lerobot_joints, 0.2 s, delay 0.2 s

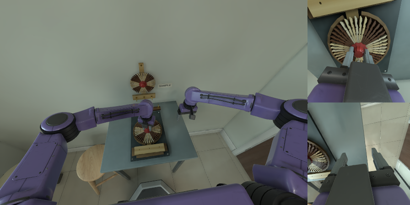R joints 108 56 58 106 -60 -85 70, 491 -263 892, 0 0 -100, 1 -100 0, 77. L joints 85 15 79 88 -67 -93 -98, 472 -13 846, 0 0 -100, 34 94 0, 32. Torso joints 746. Base. Camera 129 -11 1462, 68 -9 -73, -13 -99 0
{"right_j1.pos": 108.3, "right_j2.pos": 55.9, "right_j3.pos": 58.2, "right_j4.pos": 105.9, "right_j5.pos": -60.1, "right_j6.pos": -84.8, "right_j7.pos": 70.5, "right_grip.pos": 82, "left_j1.pos": 84.7, "left_j2.pos": 14.9, "left_j3.pos": 79.0, "left_j4.pos": 88.1, "left_j5.pos": -67.1, "left_j6.pos": -92.5, "left_j7.pos": -98.2, "left_grip.pos": 34, "t1.pos": 746.4, "forward.pos": 0.0, "left.pos": 0.0, "turn_left.pos": 0.0}

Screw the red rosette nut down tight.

{"right_j1.pos": 108.4, "right_j2.pos": 55.9, "right_j3.pos": 58.2, "right_j4.pos": 105.9, "right_j5.pos": -59.9, "right_j6.pos": -84.9, "right_j7.pos": 70.6, "right_grip.pos": 82, "left_j1.pos": 81.9, "left_j2.pos": 15.4, "left_j3.pos": 82.0, "left_j4.pos": 88.3, "left_j5.pos": -68.6, "left_j6.pos": -95.6, "left_j7.pos": -121.2, "left_grip.pos": 47, "t1.pos": 745.7, "forward.pos": -0.1, "left.pos": 0.0, "turn_left.pos": 0.0}
